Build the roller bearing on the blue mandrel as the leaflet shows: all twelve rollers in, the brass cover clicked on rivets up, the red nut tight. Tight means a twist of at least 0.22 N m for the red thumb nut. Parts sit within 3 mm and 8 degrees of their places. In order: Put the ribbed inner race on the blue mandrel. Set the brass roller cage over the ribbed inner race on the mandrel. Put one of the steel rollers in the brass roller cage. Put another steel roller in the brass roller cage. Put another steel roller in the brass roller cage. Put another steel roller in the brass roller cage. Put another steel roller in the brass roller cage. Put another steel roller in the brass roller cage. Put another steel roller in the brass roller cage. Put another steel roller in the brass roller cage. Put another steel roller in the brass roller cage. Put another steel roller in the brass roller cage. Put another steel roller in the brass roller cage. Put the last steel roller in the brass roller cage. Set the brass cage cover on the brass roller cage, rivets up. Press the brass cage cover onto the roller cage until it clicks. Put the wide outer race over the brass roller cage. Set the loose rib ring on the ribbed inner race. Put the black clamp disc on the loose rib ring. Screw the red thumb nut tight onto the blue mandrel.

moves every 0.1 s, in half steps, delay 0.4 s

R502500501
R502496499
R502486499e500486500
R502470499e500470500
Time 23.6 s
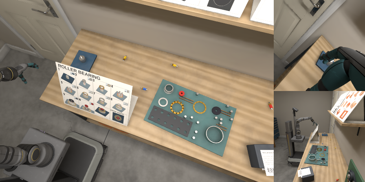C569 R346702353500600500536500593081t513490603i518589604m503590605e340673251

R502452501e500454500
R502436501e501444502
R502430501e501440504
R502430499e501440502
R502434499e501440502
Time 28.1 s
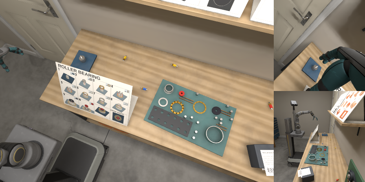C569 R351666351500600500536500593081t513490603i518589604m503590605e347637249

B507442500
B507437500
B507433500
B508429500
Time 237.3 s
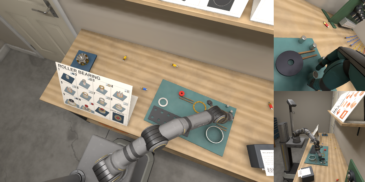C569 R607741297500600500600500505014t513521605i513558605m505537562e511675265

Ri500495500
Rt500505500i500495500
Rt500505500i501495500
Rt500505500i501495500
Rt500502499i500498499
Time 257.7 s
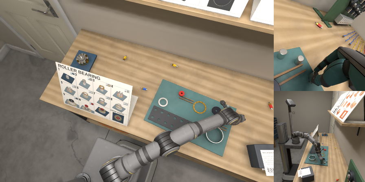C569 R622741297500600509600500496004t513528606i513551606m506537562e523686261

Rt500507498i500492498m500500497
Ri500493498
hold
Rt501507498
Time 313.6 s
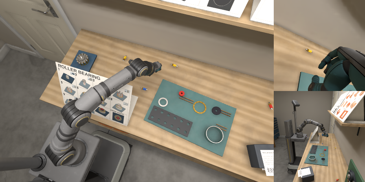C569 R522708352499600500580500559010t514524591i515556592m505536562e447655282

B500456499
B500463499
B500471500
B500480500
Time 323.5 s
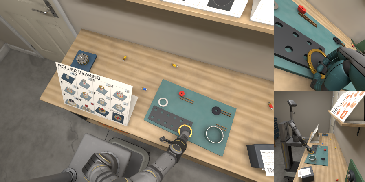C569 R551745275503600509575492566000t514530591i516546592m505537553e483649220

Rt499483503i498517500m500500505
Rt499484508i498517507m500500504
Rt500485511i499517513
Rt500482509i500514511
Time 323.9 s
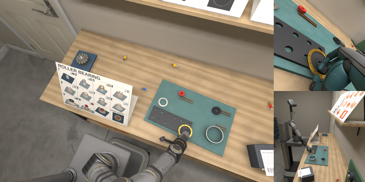C569 R551745275503600509575492566012t514522591i515556592m505536557e483649220

R498502501t502487505i501513505
Rt500492501i501515499
Rt500496499i502520495
Ri502521494
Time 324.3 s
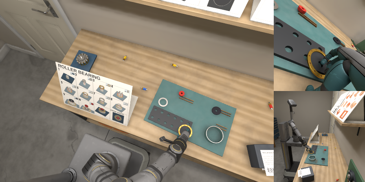C569 R551745275503600509575491566041t513502601i512573602m505536562e482649219

Rt499499500i502521494
Ri502521494
hold
Ri502517495
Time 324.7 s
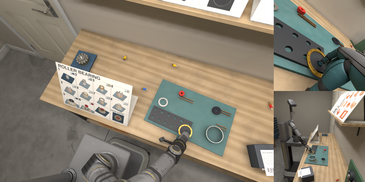C569 R551744274504599510575491565053t514490603i512575606m505536562e482649219

Ri502514496
hold
Ri502512497
Ri502511497
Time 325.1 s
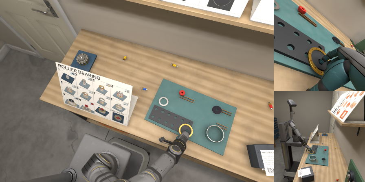C569 R551745275503599510575491565056t513490603i513581605m505536562e483649219

Ri502510498
Ri502509498
Ri502509498
Ri502508499
Ri502507499
Ri502507499
Ri502506499
hold
hold
Ri501506499
hold
Ri501505499
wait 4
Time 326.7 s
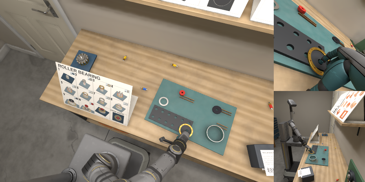C569 R551745275503599510575491565055t513490603i514579606m505536562e483649219

Ri501505499
hold
hold
Ri501504499
hold
hold
Ri500504500
Ri500503500
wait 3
R501502504i501503500
hold
R501498504
R501484504502504506500
R501464504508512509500i501504499
R504442502514524517500
R508424501521534521500i500505499
R525428502525542526500i499507499
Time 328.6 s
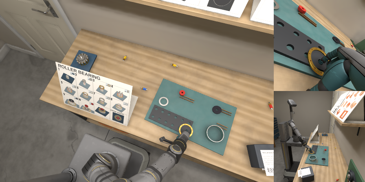C569 R551745275503600509575492565055t513490603i513578606m505536562e482649220

R543442507527546527500i499507499
R547474512522542526500
R537504515518532521500
R522518513512522514500
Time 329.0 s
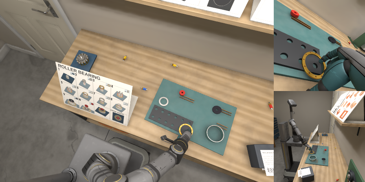C569 R552737275497599517583493556057t513490603i514583605m505536562e477644225

R509518508i500502499
hold
hold
hold
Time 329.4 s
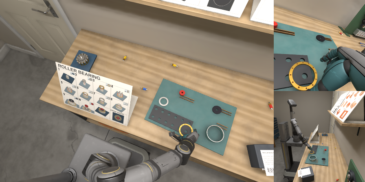C569 R558733277489595530593499537059t513490603i513587605m505536562e479645229

hold
hold
hold
hold
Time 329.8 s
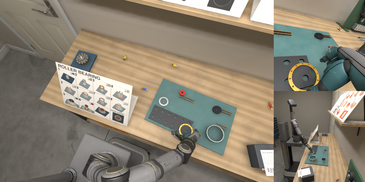C569 R558734278488594532594500533059t513490603i513585605m505536562e480646228

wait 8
R499518511500502500500
R502538520
R501554528
R501558528500502500500
R499542520
R498526513
hold
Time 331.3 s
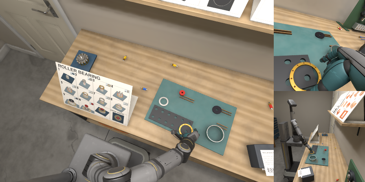C569 R558738280489594532594500533059t513490603i513585605m505536562e483647228

hold
hold
hold
hold
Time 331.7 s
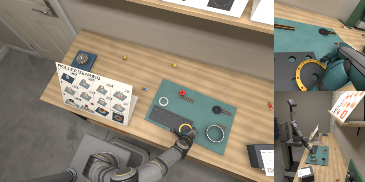C569 R558744282489594532595500532059t513490603i513585605m505536562e487650227

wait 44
Rt500506501i499498500
Rt500509501i499495500
Rt500508501i500496500
Rt500502500i500503499
Rt500507502i500498501
Rt500512502i500493501m500500498
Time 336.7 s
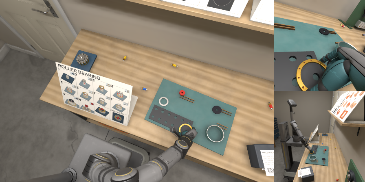C569 R558744282489594532595500532052t513494604i513582606m505536562e487650227

Rt500516502i500488502m500500497
hold
Ri500487501m500500497
Rm500500497
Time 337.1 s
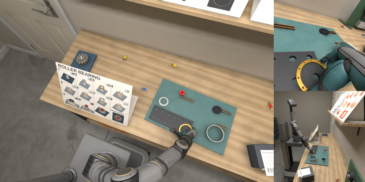C569 R558744282489594532595500532050t513497605i513581606m505536562e487650227

Rt501514501
Ri501488502m500500497
hold
R501496502
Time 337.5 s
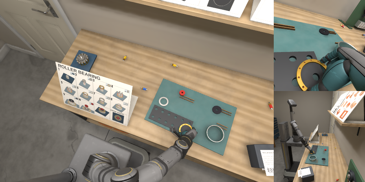C569 R558744282489594532595500532049t512497605i512580606m505536558e487650227

R501478502t500513501m500501498
R501452502
R500412500500504500500
R497378505500508500500
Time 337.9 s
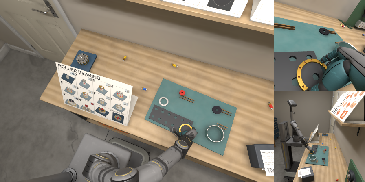C569 R558744282489594532595500532049t513498605i513581606m505536555e487650227

R486354520500516500500
R472346543500522500500
R449362579500526500500
R429388610500530500500
